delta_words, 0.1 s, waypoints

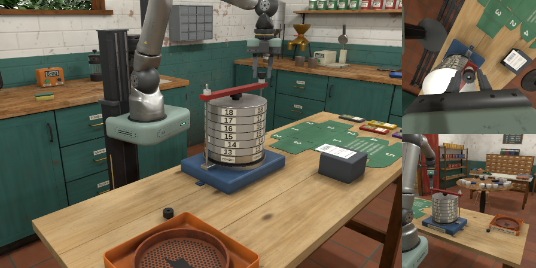R 211 193 1154, -1 100 0, 99 0 -15, 37. Base. Camera 512, 0 34 94, 100 0 0

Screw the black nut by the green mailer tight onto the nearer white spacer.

R up 1 ccw 29 B500500500
